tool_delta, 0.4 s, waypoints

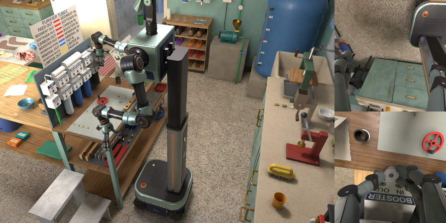R -547 1038 1948, 0 100 0, -13 0 -99, 16, tips 0 -17 145, 12 17 146, -12 15 146. L -357 1216 1211, 29 92 -28, 38 16 91, 126, tips 0 75 145, 12 -74 147, -12 -74 147. Base. Camera 1293, -1 62 78, 100 1 0

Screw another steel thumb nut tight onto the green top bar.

R499503499500500500485t500509497i500492497m500494498 L500498501500500500500 B495472482
